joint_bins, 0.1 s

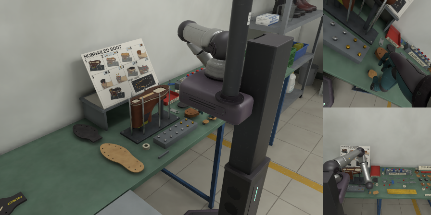R joints 29 94 -34 107 -44 -74 19, 286 -259 54, 0 0 -100, 100 -1 0, 23, tips 16 21 106, 16 74 108, 6 44 74, -10 40 66, -21 39 60. Torso joints 940. Base. Camera -424 847 846, 60 -63 -49, -73 -69 0

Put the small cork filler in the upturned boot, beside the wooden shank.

129 133 130 123 131 129 126 63 128 128 128 128 128 128 128 128 128 128 128 128 128 128 128 128 128 128 128
